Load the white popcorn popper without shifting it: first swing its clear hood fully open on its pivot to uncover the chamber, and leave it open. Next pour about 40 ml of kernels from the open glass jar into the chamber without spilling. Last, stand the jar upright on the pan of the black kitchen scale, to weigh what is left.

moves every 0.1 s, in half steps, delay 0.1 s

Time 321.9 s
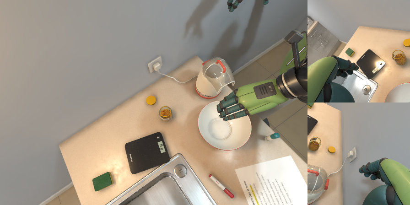C566 R569618390501600499400501493096t515488623i521606624m504606625r487607622l472604602e634597462 L547627298500600500600500508096t515512623i521394624m504394625r487393622l472396602e619621241

hold
L499504503503502501500
L500512506509504501500
L501526513518508501500
L498542520529512503500
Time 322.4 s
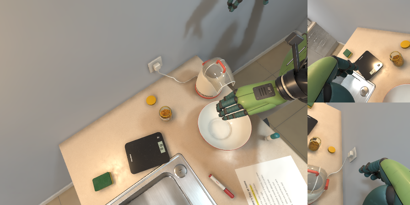C566 R569618390501600499400501493096t515488623i521606624m504606625r487607622l472604602e634597462 L547630299499600507600500504096t515512623i521394624m504394625r487393622l472396602e618626239

L496552528537516506500
L498558531542518506500
L499560533544518506500
L499562533544518506500
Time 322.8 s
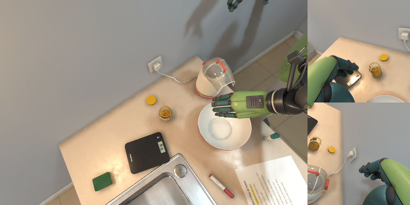C566 R569618390501600499400501493096t515488623i521606624m504606625r487607622l472604602e634597462 L547642307498593536600505492096t515512623i521394624m504394625r487393622l472396602e622645235

L497564534544518506500
L496562532544518506500
L496564532544518506500
L496566532544518506500
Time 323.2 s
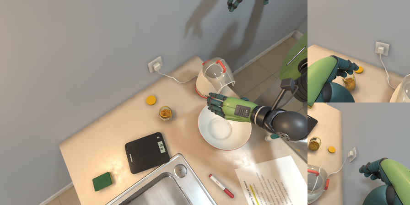C566 R569618390501600499400501493096t515488623i521606624m504606625r487607622l472604602e634597462 L546655316503576565597513481096t515512623i521394624m504394625r487393622l472396602e631660235

L496566532544518506500
L495568535544518506500
L495568535544518506500
L495566535542518506500
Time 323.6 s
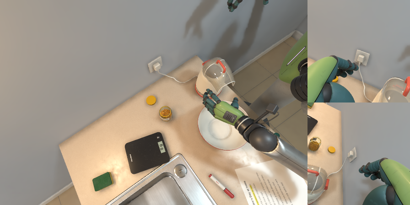C566 R569618390501600499400501493096t515488623i521606624m504606625r487607622l472604602e634597462 L546669324510551585593525474096t515512623i521394624m504394625r487393622l472396602e634677237

L496562532537516506500
L496554528532514504500
L499540522525512503500
L499526513513508501500
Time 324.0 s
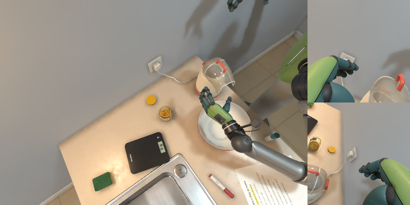C566 R569618390501600499400501493096t515488623i521606624m504606625r487607622l472604602e634597462 L546679331519528594589535471096t515512623i521394624m504394625r487393622l472396602e632695244

L499514507506504500500
hold
L500502500
hold
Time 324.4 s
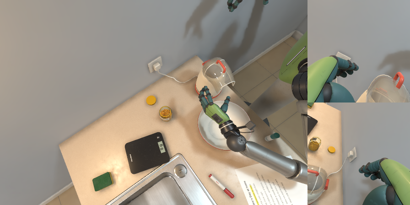C566 R569618390501600499400501493096t515488623i521606624m504606625r487607622l472604602e634597462 L546681332521526594589536471096t515512623i521394624m504394625r487393622l472396602e631697245

hold
L500502504
L501504513
L503510527
L503518542
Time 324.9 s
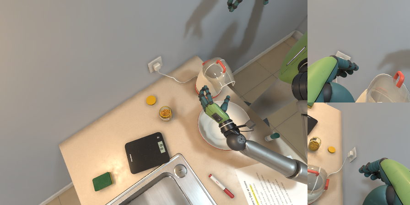C566 R569618390501600499400501493096t515488623i521606624m504606625r487607622l472604602e634597462 L546682335521526594589536471096t515512623i521394624m504394625r487393622l472396602e630697245

L501524554500498500500
L501526560
L504518561
L502506558
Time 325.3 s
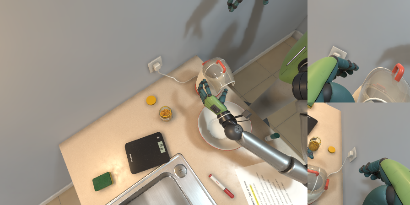C566 R569618390501600499400501493096t515488623i521606624m504606625r487607622l472604602e634597462 L546687347520526595589536471096t515512623i521394624m504394625r487393622l472396602e625697245

L499484544498498501500
L497462525
L499450513495500504500
L502442514493504509500
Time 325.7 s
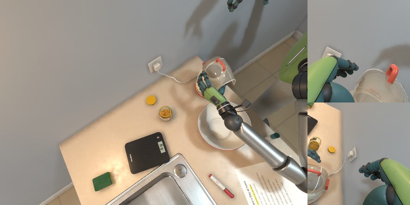C566 R569618390501600499400501493096t515488623i521606624m504606625r487607622l472604602e634597462 L546682353519527594589536472096t515513623i521394624m504394625r487393622l472396602e618693243

L503442518487506516500
L501450519484506524500
L503454523482508529500
L504456524482510529500
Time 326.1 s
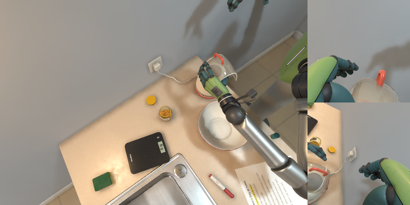C566 R569618390501600499400501493096t515488623i521606624m504606625r487607622l472604602e634597462 L547669357518541589580547462096t515513623i521394624m504394625r487393622l472396602e607679239

L504460524482512529500
L503460527481514527500
L501458532480512526500
L499456539480512526500
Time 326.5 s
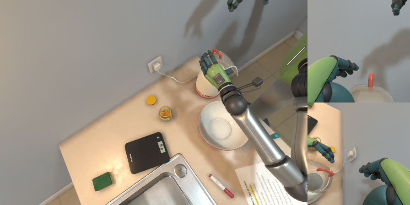C566 R569618390501600499400501493096t515488623i521606624m504606625r487607622l472604602e634597462 L547662362517555582567555450096t515513623i521394624m504394625r487393622l472396602e598672240

L490454548481506517500
L475454554486494502500
L463460557492484490500
L459468556499478483500
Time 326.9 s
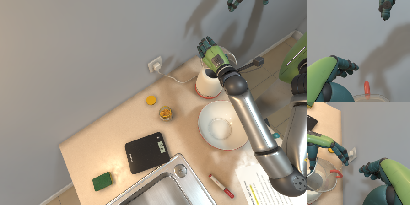C566 R569618390501600499400501493096t515488623i521606624m504606625r487607622l472604602e634597462 L542652374512566574564552443096t515512623i521394624m504394625r487393622l472396602e578656247

L459478552502476480500
L460486549502478480500
L464494548501480482500e454458541
L465502545501480482500
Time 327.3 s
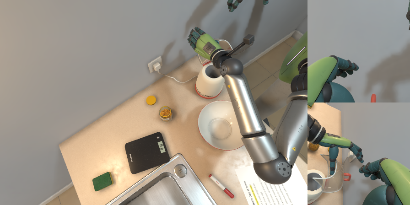C566 R569618390501600499400501493096t515488623i521606624m504606625r487607622l472604602e634597462 L535649384510564576577543453096t515512623i521394624m504394625r487393622l472396602e569649254

L469506541502482484500
L470512537502484484500
L473512535501484487500
L478514531501486487500
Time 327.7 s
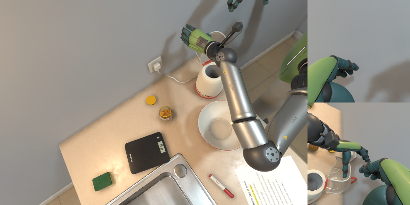C566 R569618390501600499400501493096t515488623i521606624m504606625r487607622l472604602e634597462 L528650393508562578587534464096t515512623i521394624m504394625r487393622l472396602e560643263

L484512524502490490500
L487510516501492493500
L492504508
hold
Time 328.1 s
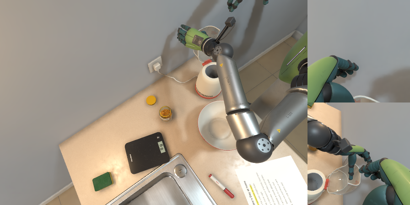C566 R569618390501600499400501493096t515488623i521606624m504606625r487607622l472604602e634597462 L525653398507561579591528471096t515512623i521394624m504394625r487393622l472396602e555640269

L500500500
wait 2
L504498494
L509494485
L517488467499498498500
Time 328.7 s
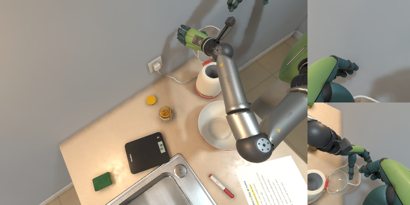C566 R569618390501600499400501493096t515488623i521606624m504606625r487607622l472604602e634597462 L525652397507561579591528471096t515512623i521394624m504394625r487393622l472396602e556641268

L525482446
L528480427498496496500
L527482415498496494500
L518494408500496494500
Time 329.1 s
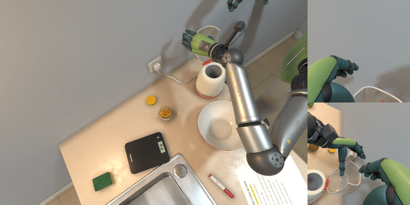C566 R569618390501600499400501493096t515488623i521606624m504606625r487607622l472604602e634597462 L530649385506562578593526473096t515512623i521394624m504394625r487393622l472396602e563644260

L500512407500496494500
L483528407498494494500
L472538412498494494500
L465546413499494492500e561552470
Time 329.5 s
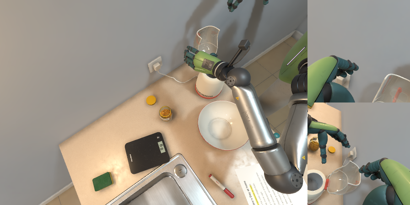C566 R569618390501600499400501493096t515488623i521606624m504606625r487607622l472604602e634597462 L528653363505562578595521477096t515512623i521394624m504394625r487393622l472396602e581658245

L462550414499494492500e555550477
L460550419498494494500e549540482
L459554422498494494500e546530485
L458556425497494493500e537522489
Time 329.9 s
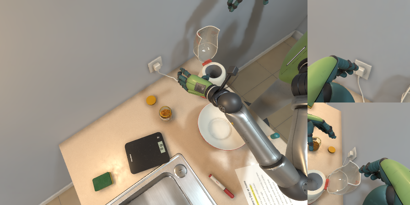C566 R569618390501600499400501493096t515488623i521606624m504606625r487607622l472604602e634597462 L520663347505563578597516481096t515512623i521394624m504394625r487393622l472396602e590666242

L455562428497492493500e529518492
L452564433498492494500e522514495
L450568438500494494500e512508497
L450570443499494492500e504504500
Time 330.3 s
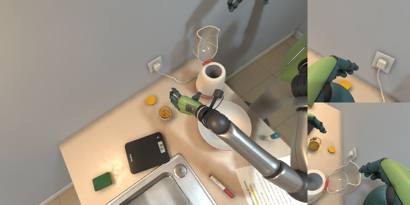C566 R569618390501600499400501493096t515488623i521606624m504606625r487607622l472604602e634597462 L509678330504564577598510486096t515512623i521394624m504394625r487393622l472396602e597670240

L449574446497492493500e496502502
L448574448498492494500
L447576451498494494500
L446576453498494494500
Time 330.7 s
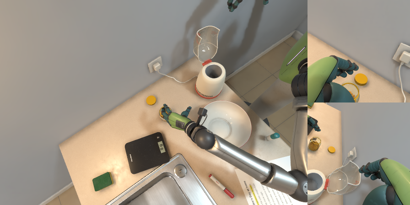C566 R569618390501600499400500493096t515488623i521606624m504606625r487607622l472604602e634597462 L499692320504564576599506490096t515512623i521394624m504394625r487393622l472396602e596670240

L447574455498492494500
L452568457498492494500
L459556465498494496500e467474509
L469544474499496498500e471470508
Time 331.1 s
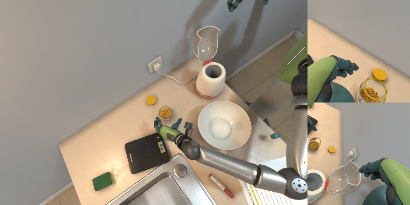C566 R569618390501600499400500493096t515488623i521606624m504606625r487607622l472604602e634597462 L487709310503565576600501495096t515512623i521394624m504394625r487393622l472396602e588666242

L480530483499498498500
L490514491499498498500
L497506497
hold
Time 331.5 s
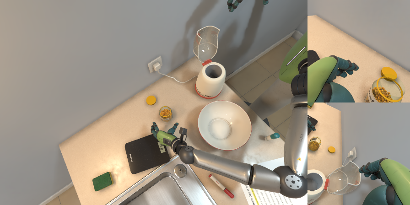C566 R569618390501600499400501493096t515488623i521606624m504606625r487607622l472604602e634597462 L485713307503565576600500496096t515512623i521394624m504394625r487393622l472396602e586664243

hold
L501500502m500501500r500501500
L501508513t500495501i500505501m500505500r500505500l500503502
L500520526r500505500e483482507
L501534543t500496501i500504501m500504500r500504500l500503502e470474512
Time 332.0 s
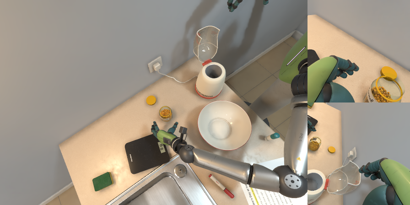C566 R569618390501600499400501493096t515488623i521606624m504606625r487607622l472604602e634597462 L485715310503565576600500496095t515508624i521399625m504398625r488398622l472398604e584662244

L500544556t500492502i500504501m500501500e460474519
L501544558t500499500i500501500m500501500e457478522
L500536552
L502528547
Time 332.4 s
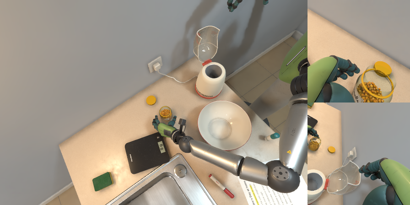C566 R569618390501600499400501493096t515488623i521606624m504606625r487607622l472604602e634597462 L485724322503566575600500496090t515505625i521401626m504399625r488399622l472399604e575658249

L500518541i500499500
L500512530
L501508519
L502506510
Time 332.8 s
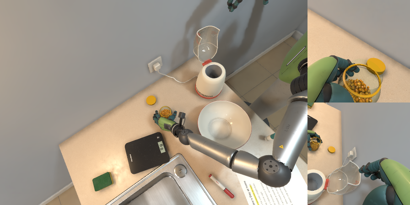C566 R569618390501600499400501493096t515488623i521606624m504606625r487607622l472604602e634597462 L485727328503566575600499496092t515506624i521400626m504399625r488399622l472399604e572657251

hold
hold
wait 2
Lt500497500i500502500m500502500r500502500l500501501
Lt500494500i500505500m500505500r500505500l500503502
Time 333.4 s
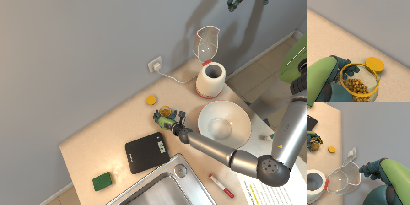C566 R569618390501600499400501493096t515488623i521606624m504606625r487607622l472604602e634597462 L485727329503566575600500496091t515506624i521400626m504400625r488399622l472399604e571657252

Lt500494500m500505500r500505500l500504502
Lt500494500i500504500m500505500r500505500l500504502
Lt500494500i500504500m500505500r500505500
Lt500494500i500504500m500505500r500505500l501504502
